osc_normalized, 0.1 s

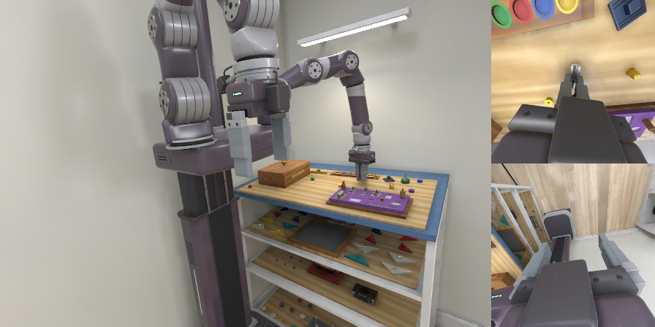R 332 -245 315, 0 0 -100, 0 -100 0, 94. L 265 531 40, 0 0 -100, 95 -32 0, 11. Base. Camera 567 -549 405, -66 72 -23, 75 65 -11

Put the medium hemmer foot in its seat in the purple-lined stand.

[-0.002, 0.000, 0.000, 0.000, 0.000, 0.000, -1.00, 0.043, -0.047, 0.052, 0.002, 0.006, -0.244, 0.85, 0.000, 0.000, 0.000]
